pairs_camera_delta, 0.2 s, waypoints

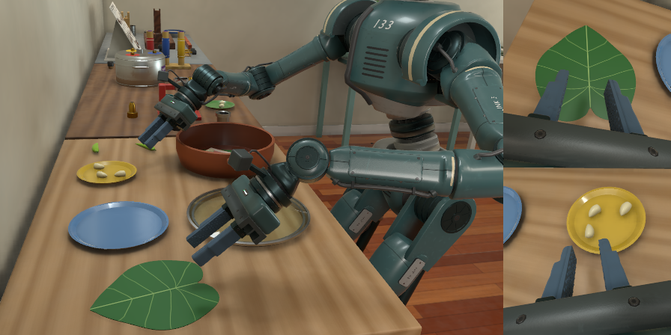R -246 -63 1132, -66 72 -19, -58 -33 75, 28. L -79 120 718, -78 62 2, -28 -37 89, 42. Base. Camera 466, 5 -92 -38

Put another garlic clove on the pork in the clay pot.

R: position x=-48 y=+39 z=-19 | base forward=+0 left=+0 turn_left=+0.0
